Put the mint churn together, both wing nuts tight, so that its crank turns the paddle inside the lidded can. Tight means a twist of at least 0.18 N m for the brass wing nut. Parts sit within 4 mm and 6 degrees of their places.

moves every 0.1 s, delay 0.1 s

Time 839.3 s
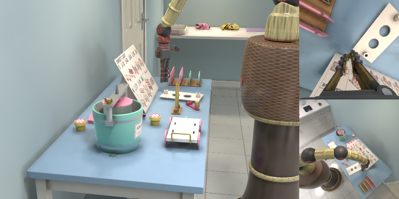C519 R520644760500600501536501407014e570490718

R485479447499470500500
R486479446499469500500
R485479446499469500500
R484479447499469500500
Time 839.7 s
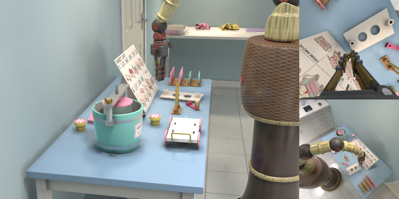C519 R514635739500600501572500430014e566480705

R485479447499469500500
R485480446499468500500
R485480446500468500500
R485480446500468500500
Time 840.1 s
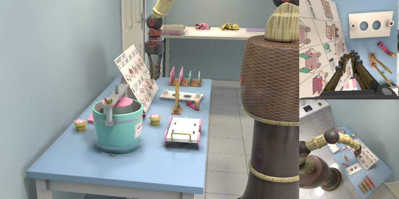C519 R507627717500600500595500469014e563472691

R485479446499469500500
R486479446499469500500
R486479447499468500500
R485480447499468500500
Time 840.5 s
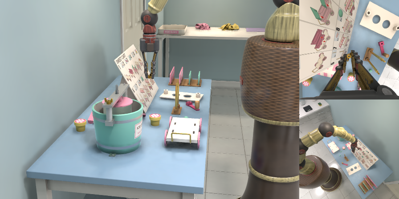C519 R500620695500600501599500514014e562466677

R485480447499469500500
R485479447499469500500
R485479447499469500500
R485479447499469500500
